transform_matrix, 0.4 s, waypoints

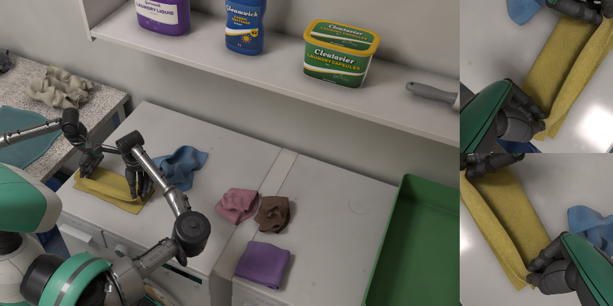R 488 -44 893, -48 -21 -85, 78 33 -52, 0, tips 15 37 125, 21 52 126, 3 50 125, -13 47 122, -28 49 109. L 487 150 893, -48 21 -85, -78 35 52, 0, tips 14 -38 125, 22 -51 126, 1 -50 126, -13 -47 121, -27 -49 109. Base. Camera -224 -719 2066, 62 30 -72, 44 -90 0
right matrix: -0.393 0.783 -0.481 0.488 0.919 0.335 -0.207 -0.044 -0.001 -0.524 -0.852 0.893; gripper: 0.000; thumb: 0.015 0.037 0.125; index: 0.021 0.052 0.126; middle: 0.003 0.050 0.125; ring: -0.013 0.047 0.122; little: -0.028 0.049 0.109
left matrix: -0.407 -0.780 -0.476 0.487 -0.913 0.350 0.208 0.150 0.004 0.519 -0.855 0.893; gripper: 0.000; thumb: 0.014 -0.038 0.125; index: 0.022 -0.051 0.126; middle: 0.001 -0.050 0.126; ring: -0.013 -0.047 0.121; little: -0.027 -0.049 0.109
base: 0.000 0.000 0.000

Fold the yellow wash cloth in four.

right matrix: -0.393 0.785 -0.479 0.486 0.920 0.334 -0.206 -0.044 -0.002 -0.522 -0.853 0.889; thumb: 0.021 0.080 0.102; index: 0.019 0.027 0.114; middle: 0.005 0.039 0.120; ring: -0.013 0.048 0.122; little: -0.027 0.049 0.109
left matrix: -0.408 -0.777 -0.480 0.485 -0.913 0.349 0.211 0.150 0.003 0.524 -0.852 0.889; thumb: 0.020 -0.080 0.103; index: 0.018 -0.026 0.113; middle: 0.005 -0.037 0.120; ring: -0.013 -0.047 0.122
